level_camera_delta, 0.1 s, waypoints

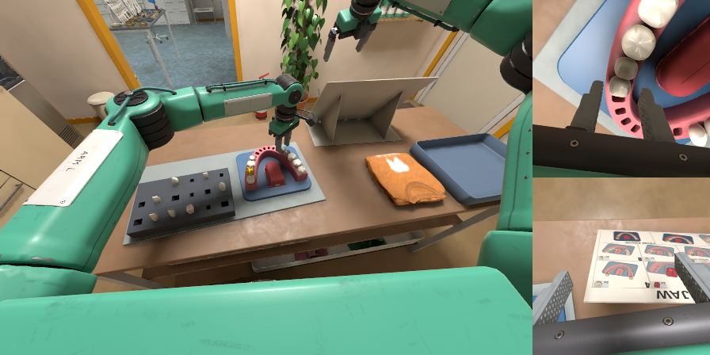R 259 207 706, 2 91 42, 95 -15 28, 110. L 62 453 513, 0 100 1, -68 1 -73, 38. Base. Camera 547, 0 78 62, 100 0 0

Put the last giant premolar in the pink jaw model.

R500500500500500500500 L473481477500488500500 B500500500
